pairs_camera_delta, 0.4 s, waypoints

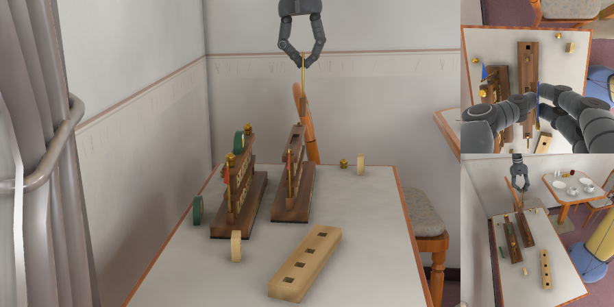R 191 -244 1455, 11 96 27, 96 -4 -26, 0, tips 0 -10 175, 15 9 177, -15 9 177. Base. Camera 541, -5 -95 -29

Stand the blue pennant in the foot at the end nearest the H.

position x=+2 y=-9 z=+90 rotation rx=+0.4 ry=-2.3 rz=-0.7 thumb thumb_x=+0 thumb_y=+17 thumb_z=-8 index index_x=+0 index_y=-13 index_z=-6 middle middle_x=+0 middle_y=-12 middle_z=-6 | base forward=+0 left=+0 turn_left=+0.0
